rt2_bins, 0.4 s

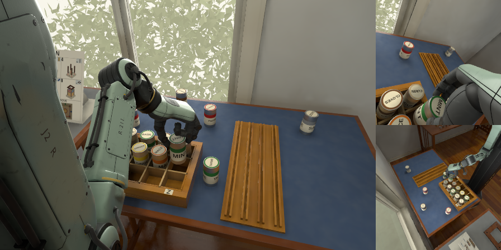R 438 48 160, 0 0 -100, 75 -66 0, 42, tips 19 25 148, 31 86 150, 8 86 150, -14 51 67. Base. Camera -22 -220 622, 71 35 -61, 43 -90 -3

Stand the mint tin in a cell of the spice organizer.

0 127 127 118 128 128 128 195 128 128 128 128 128 128 128 128 128 128 128 128 128 128 128
